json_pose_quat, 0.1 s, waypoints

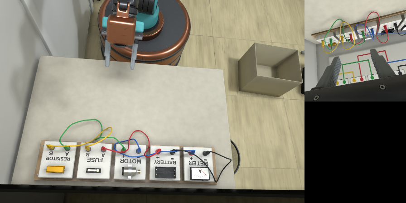R 674 143 205, 75 24 -61, -32 95 -1, 60. Camera 983 293 789, -38 -3 -92, -37 92 12
{"arm": {"position": [0.674, 0.143, 0.205], "rotation": [0.435, -0.149, 0.886, 0.065], "gripper": 0.060}}

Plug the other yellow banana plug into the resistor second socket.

{"arm": {"position": [0.661, 0.151, 0.195], "rotation": [0.419, -0.159, 0.891, 0.072]}}
